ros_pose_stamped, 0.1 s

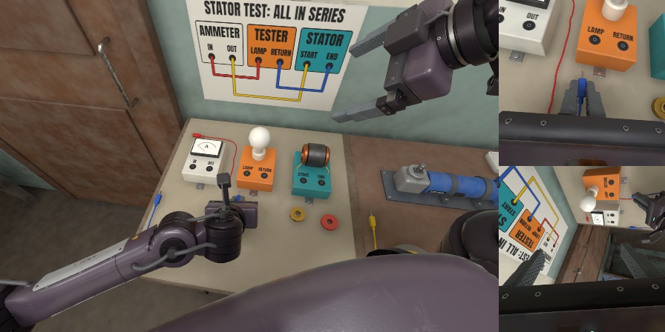R 357 -285 386, 62 28 -73, -70 61 -36, 110. L 393 -102 54, 62 -33 -71, -41 -91 6, 11. Base. Head -21 54. Camera 121 -28 597, 55 -21 -81, -36 -93 0
right_pose: {position: {x: 0.3570, y: -0.2852, z: 0.3857}, orientation: {x: -0.441, y: 0.820, z: -0.025, w: 0.365}}
right_gripper: {position: 0.1100}
left_pose: {position: {x: 0.3933, y: -0.1018, z: 0.0540}, orientation: {x: 0.906, y: -0.184, z: 0.365, w: 0.108}}
left_gripper: {position: 0.0108}
base: {forward: 0.0000, left: 0.0000, turn_left: 0.000}
head: {pan: -0.369, tilt: 0.943}

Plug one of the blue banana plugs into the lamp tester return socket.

right_pose: {position: {x: 0.3570, y: -0.2856, z: 0.3856}, orientation: {x: -0.441, y: 0.820, z: -0.025, w: 0.365}}
left_pose: {position: {x: 0.3962, y: -0.1057, z: 0.0794}, orientation: {x: 0.922, y: -0.056, z: 0.349, w: 0.156}}
left_gripper: {position: 0.0002}
